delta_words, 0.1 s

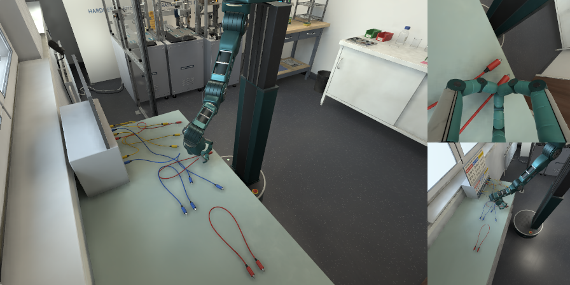R -16 766 820, 48 81 34, 83 -29 -47, 2, tips 0 -11 136, 6 3 133, -9 5 137. Base. Camera 792, 1 64 76, 100 -2 0

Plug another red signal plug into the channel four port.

R up 4 tipaway 0 close 2t500506496i496498497m510495493 B500500500
